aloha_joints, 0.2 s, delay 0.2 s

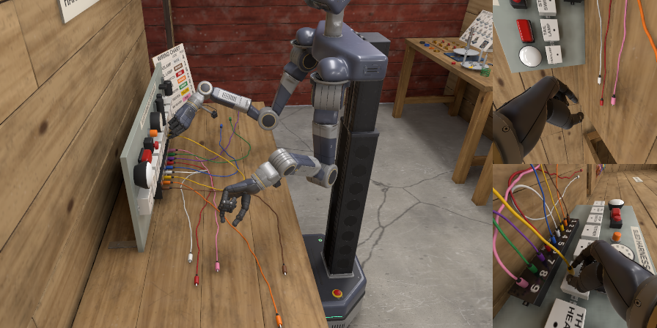R joints -14 36 19 77 33 -72 -113, 652 -82 975, 75 1 -66, -2 100 0, 7, tips 16 31 124, 16 63 125, 6 43 73, -10 41 63, -22 39 59. L joints 72 5 -25 114 27 -64 -88, 421 489 971, 33 69 -64, -90 43 0, 12, tips 15 -27 125, 15 -66 125, 6 -44 75, -10 -40 66, -21 -40 59. Torso joints 635. Base. Camera 424 1415 1733, -5 -85 -52, -100 6 0
[1.255, 0.092, -0.436, 1.989, 0.471, -1.125, -1.541, 0.13, 0.015, -0.027, 0.125, 0.015, -0.066, 0.125, 0.006, -0.044, 0.075, -0.010, -0.040, 0.066, -0.021, -0.040, 0.059, -0.245, 0.624, 0.339, 1.339, 0.574, -1.261, -1.976, 0.08, 0.016, 0.031, 0.124, 0.016, 0.063, 0.125, 0.006, 0.043, 0.073, -0.010, 0.041, 0.063, -0.022, 0.039, 0.059, 0.635, 0.000, 0.000, 0.000]

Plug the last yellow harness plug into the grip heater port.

[1.255, 0.092, -0.436, 1.989, 0.471, -1.125, -1.541, 0.13, 0.015, -0.027, 0.125, 0.015, -0.066, 0.126, 0.006, -0.044, 0.074, -0.010, -0.040, 0.065, -0.021, -0.040, 0.059, -0.250, 0.592, 0.345, 1.360, 0.597, -1.235, -2.002, 0.07, 0.015, 0.032, 0.124, 0.015, 0.061, 0.125, 0.006, 0.043, 0.074, -0.010, 0.040, 0.066, -0.021, 0.039, 0.060, 0.635, 0.000, 0.000, 0.000]
